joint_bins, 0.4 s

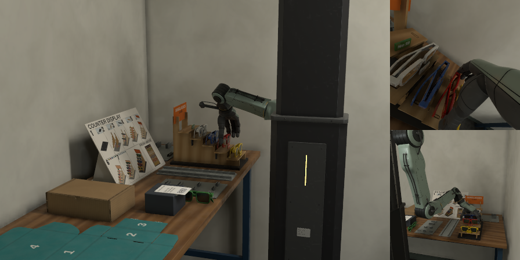R joints -74 5 97 -37 -92 72, 326 412 126, 2 0 -100, 100 -5 2, 115, tips 19 -20 143, 28 136 144, 5 127 148, -16 126 145. Torso joints 802. Base. Camera -1875 -139 656, 93 30 -21, 30 -95 -1

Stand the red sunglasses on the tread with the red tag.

128 128 127 128 129 129 255 128 128 128 128 127 128 128 128 128 128 128 128 128 128 128 128
